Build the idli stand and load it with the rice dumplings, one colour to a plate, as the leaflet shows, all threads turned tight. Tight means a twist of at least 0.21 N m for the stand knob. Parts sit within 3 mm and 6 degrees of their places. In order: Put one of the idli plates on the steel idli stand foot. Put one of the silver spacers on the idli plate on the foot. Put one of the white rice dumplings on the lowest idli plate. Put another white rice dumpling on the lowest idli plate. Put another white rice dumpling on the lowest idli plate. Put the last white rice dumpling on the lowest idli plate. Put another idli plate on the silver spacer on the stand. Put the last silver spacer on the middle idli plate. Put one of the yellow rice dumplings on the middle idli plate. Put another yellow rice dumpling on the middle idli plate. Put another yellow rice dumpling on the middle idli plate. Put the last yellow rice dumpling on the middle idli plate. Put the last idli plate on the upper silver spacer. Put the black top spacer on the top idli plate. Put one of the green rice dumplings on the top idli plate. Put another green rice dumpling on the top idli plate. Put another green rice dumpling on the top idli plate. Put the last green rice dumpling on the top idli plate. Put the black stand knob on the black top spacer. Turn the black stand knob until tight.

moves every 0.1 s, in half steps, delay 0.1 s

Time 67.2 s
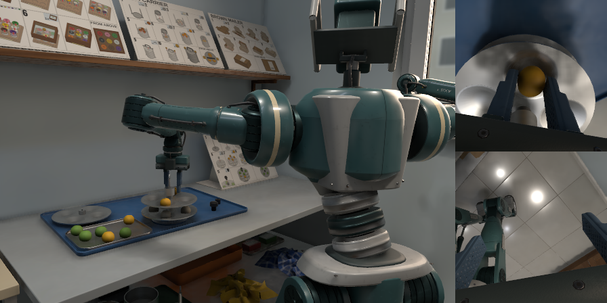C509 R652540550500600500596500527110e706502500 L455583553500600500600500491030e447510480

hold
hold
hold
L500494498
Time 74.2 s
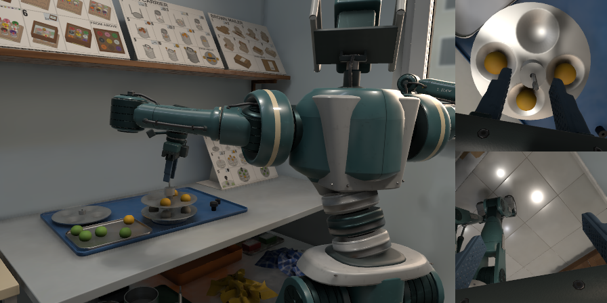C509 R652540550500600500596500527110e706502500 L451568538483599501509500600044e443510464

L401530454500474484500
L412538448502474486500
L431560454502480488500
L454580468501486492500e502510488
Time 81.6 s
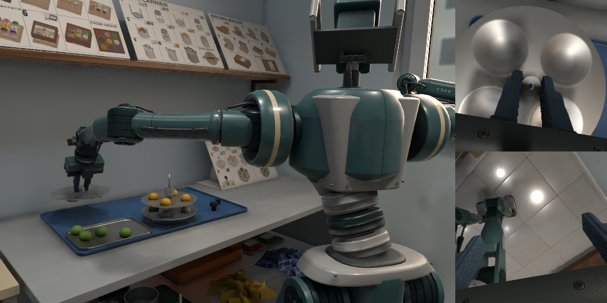C509 R652540550500600500596500527110e706502500 L379575539468587538577500564021e443517460

L566418501500502500500
L597448501
L615470501
L621480502
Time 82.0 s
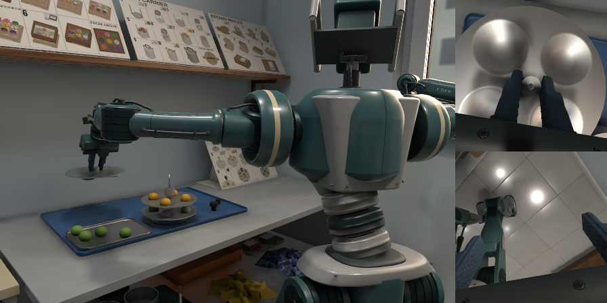C509 R652540550500600500596500527110e706502500 L395559539468586539577500564021e443514450

L623488502
L623488502500502500500
L623488500
L623488500498502498500
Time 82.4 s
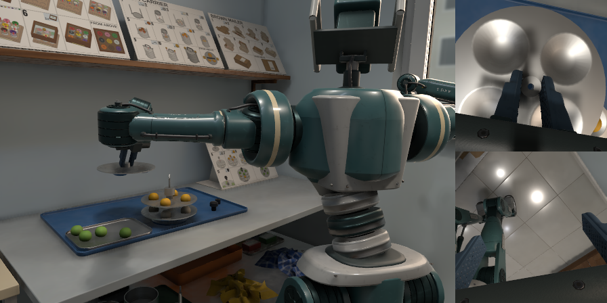C509 R652540550500600500596500527110e706502500 L418556539467586539577500564021e444516444

L623490500
L619492502
L595506501e499488520
Re500500500 L568518501e498488518
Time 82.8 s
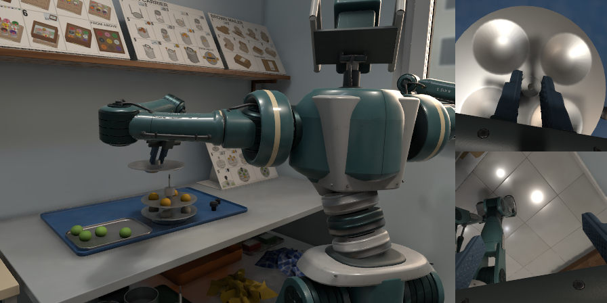C509 R652540550500600500596500527110e706502500 L445553540468586539577501563021e444515446

L540516501500502498500
L518508500
hold
hold
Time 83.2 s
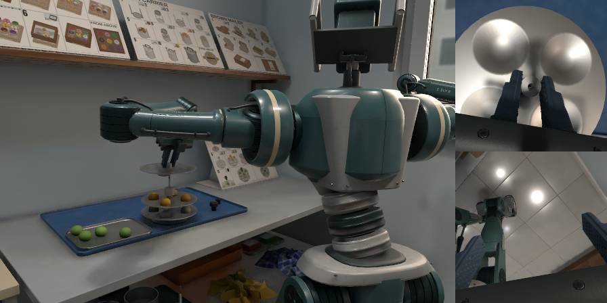C509 R652540550500600500596500527110e706502500 L453556540469586539578500563021e443513448

L502500500
hold
L500502500498500500500
L500514502496500497500
L501524504493500495500
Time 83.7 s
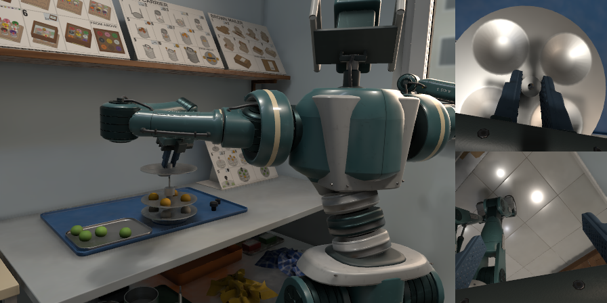C509 R652540550500600500596500527110e706502500 L453556540469587539578500563021e443513449

L502526502
L502522500
L500520500
L500520502
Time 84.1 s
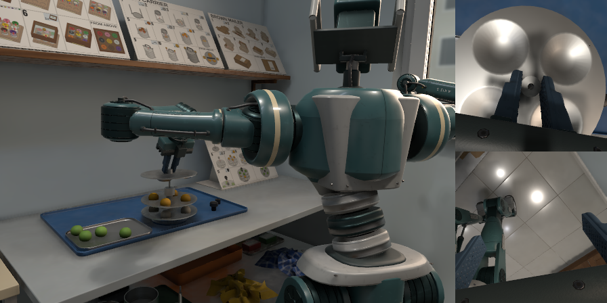C509 R652540550500600500596500527110e706502500 L453562540471589536578501563021e443513450

L500522500
L500522500
L500514500
L500506500
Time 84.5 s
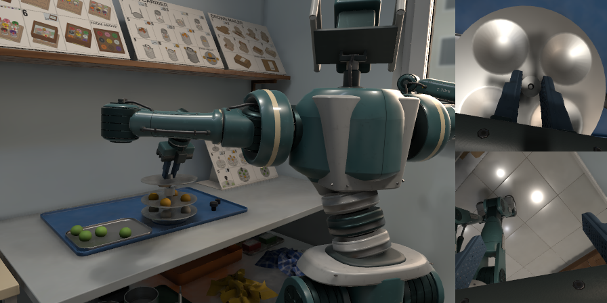C509 R652540550500600500596500527110e706502500 L453566540471589536578500563021e443514451

hold
hold
L500514500504500501500
L502526500506500503500
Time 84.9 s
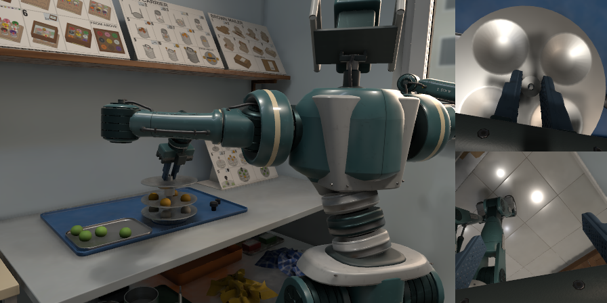C509 R652540550500600500596500527110e706502500 L453567540471589536578500563021e443514451

L502528500505500505500
L502520500504500503517
L502510500
hold
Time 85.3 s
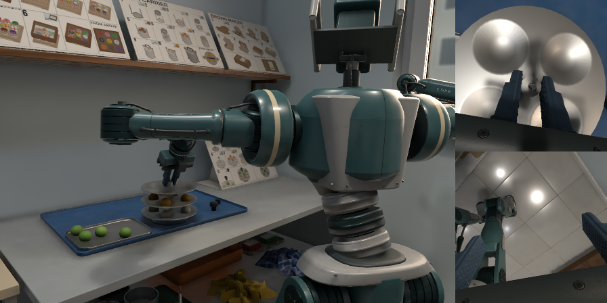C509 R652540550500600500596500527110e706502500 L453572540468587539578500563021e443515450

hold
L500494498
L500466500
L503436506
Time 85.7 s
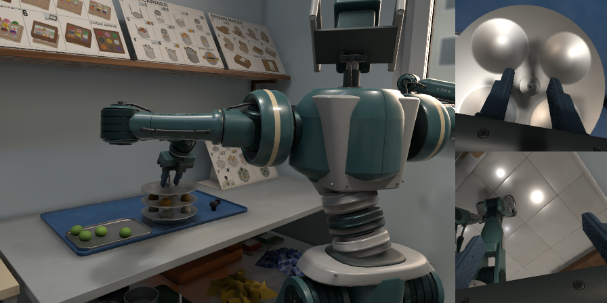C509 R652540550500600500596500527110e706502500 L453572540469587539578500563038e443516450

L524434531498502500500
L549452559498504500500e501464581
L566494582500506500500
L573532589500506502500
